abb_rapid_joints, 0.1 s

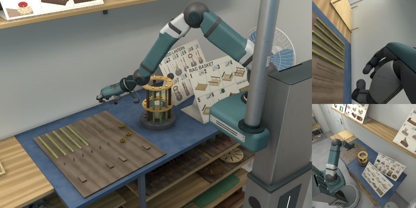R joints -41 45 102 -25 -33, 571 431 1043, 52 2 -85, 38 89 25, 7, tips 18 31 106, 18 63 108, 6 43 74. Torso joints 778. Base. Camera -671 948 1764, 74 -47 -48, -54 -84 -2
MoveAbsJ [-40.6,44.6,102.4,-25.1,-32.7], vmax, fine, tool0;
g_MoveTo 7.0;
Set_thumb [18.2,31.1,106.3];
Set_index [17.9,62.9,107.9];
Set_middle [6.1,43.2,74.1];
Set_torso [777.7];
Set_base [0.0,0.0,0.0];

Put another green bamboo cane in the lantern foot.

MoveAbsJ [-43.0,48.6,97.3,-24.9,-40.5], vmax, fine, tool0;
g_MoveTo 5.7;
Set_thumb [17.6,31.6,106.3];
Set_index [17.8,62.2,107.9];
Set_middle [5.7,43.2,74.2];
Set_base [0.2,0.0,0.0];
